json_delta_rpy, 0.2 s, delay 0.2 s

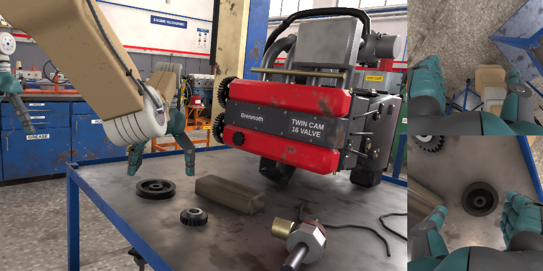R 581 -326 85, 1 2 -100, -10 99 2, 139, tips 0 -84 180, 43 82 183, 14 82 183, -14 82 183, -43 82 183. L 653 242 143, 0 0 -100, 0 -100 0, 156, tips 0 97 180, 43 -93 183, 14 -93 183, -14 -93 183, -43 -93 183. Camera -329 -543 379, 97 11 -20, 12 -99 7

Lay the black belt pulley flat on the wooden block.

{"right": {"position": {"x": 0.3, "y": 2.2, "z": -10.5}, "rotation": {"roll": -0.1, "pitch": 0.1, "yaw": -0.6}, "grip": 0.93}, "left": {"position": {"x": 0.0, "y": 0.1, "z": 0.0}}}
